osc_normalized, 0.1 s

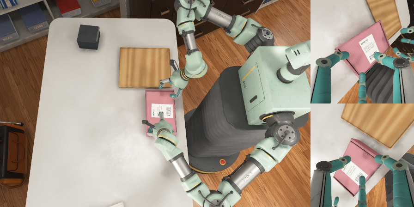R 433 -99 1016, 41 0 -91, -91 1 -41, 66, tips 0 -40 147, 36 21 147, -36 21 147. L 484 89 1016, 0 -56 -83, -1 -83 56, 67, tips 0 40 147, 38 -22 147, -36 -20 147. Base. Camera 604 397 2100, -9 -35 -93, -100 4 8

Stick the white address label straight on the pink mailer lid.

[0.046, -0.120, 0.042, 0.000, 0.000, 0.000, 0.10, 0.000, 0.000, 0.000, -0.006, -0.005, 0.001, 0.007, -0.003, 0.000, -0.005, 0.119, 0.042, 0.000, 0.000, 0.000, 0.09, 0.000, 0.000, 0.000, 0.000, 0.000, 0.000, 0.000, 0.000, 0.000, 0.000, 0.000, 0.000]
